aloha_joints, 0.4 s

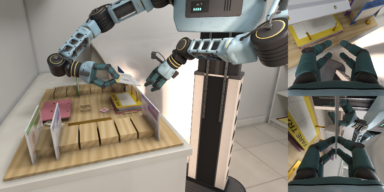R joints 44 64 -74 70 -36 104 47, 322 -291 940, -52 82 -24, -20 16 97, 0, tips 18 -6 130, 19 7 130, -19 6 131, -19 -7 130. L joints 54 0 -112 110 -162 51 -23, 174 -219 886, 6 -70 -71, -91 -34 25, 19, tips 19 18 131, 19 -18 131, -19 -18 131, -19 18 131. Torso joints 767. Base. Camera 894 213 1140, -79 -51 -34, -54 84 -2
[0.947, 0.003, -1.949, 1.928, -2.820, 0.885, -0.393, 0.17, 0.019, 0.018, 0.131, 0.019, -0.018, 0.131, -0.019, -0.018, 0.131, -0.019, 0.018, 0.131, 0.760, 1.118, -1.288, 1.227, -0.637, 1.810, 0.828, 0.00, 0.018, -0.006, 0.130, 0.019, 0.007, 0.130, -0.019, 0.006, 0.131, -0.019, -0.007, 0.130, 0.767, 0.000, 0.000, 0.000]

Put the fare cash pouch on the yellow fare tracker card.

[0.946, 0.003, -1.950, 1.928, -2.821, 0.885, -0.393, 0.18, 0.019, 0.018, 0.131, 0.019, -0.018, 0.130, -0.019, -0.018, 0.130, -0.019, 0.018, 0.130, 0.699, 0.990, -1.320, 1.002, -0.641, 1.895, 0.718, 0.00, 0.019, 0.026, 0.105, 0.019, -0.038, 0.083, -0.019, -0.041, 0.080, -0.019, 0.038, 0.083, 0.767, 0.000, 0.000, 0.000]
